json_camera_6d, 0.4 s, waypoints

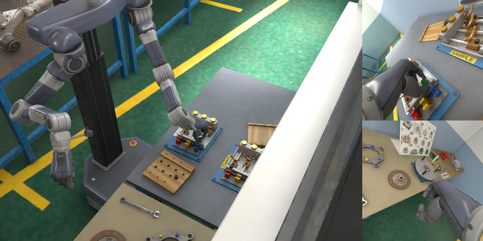R -406 231 1380, 2 70 71, 9 71 -70, 10, tips 18 29 106, 18 65 108, 6 43 74, -10 40 66, -21 39 59. L 89 84 1725, 2 70 71, -77 46 -43, 4, tips 13 -33 124, 18 -61 126, 6 -43 71, -10 -40 63, -21 -39 56. Base. Camera 1358, -2 -70 -71
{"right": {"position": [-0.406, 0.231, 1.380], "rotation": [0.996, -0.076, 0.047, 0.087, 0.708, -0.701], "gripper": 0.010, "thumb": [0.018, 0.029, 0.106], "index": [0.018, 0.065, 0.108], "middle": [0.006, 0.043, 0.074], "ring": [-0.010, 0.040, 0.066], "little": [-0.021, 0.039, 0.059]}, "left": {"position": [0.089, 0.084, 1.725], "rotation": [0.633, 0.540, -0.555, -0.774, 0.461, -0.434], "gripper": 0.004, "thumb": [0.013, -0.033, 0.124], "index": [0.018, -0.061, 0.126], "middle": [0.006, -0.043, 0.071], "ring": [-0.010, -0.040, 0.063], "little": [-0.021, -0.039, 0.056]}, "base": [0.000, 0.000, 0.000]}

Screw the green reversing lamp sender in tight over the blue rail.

{"right": {"position": [-0.407, 0.232, 1.380], "rotation": [0.995, -0.081, 0.055, 0.096, 0.704, -0.704], "gripper": 0.010, "thumb": [0.018, 0.029, 0.106], "index": [0.018, 0.065, 0.108], "middle": [0.006, 0.043, 0.072], "ring": [-0.010, 0.040, 0.065], "little": [-0.021, 0.039, 0.059]}, "left": {"position": [0.088, 0.083, 1.724], "rotation": [0.497, 0.611, -0.616, -0.868, 0.367, -0.336], "gripper": 0.000, "thumb": [0.021, -0.067, 0.108], "index": [0.023, -0.025, 0.107], "middle": [0.006, -0.044, 0.066], "ring": [-0.009, -0.040, 0.059], "little": [-0.021, -0.039, 0.054]}, "base": [0.000, 0.000, -0.001]}
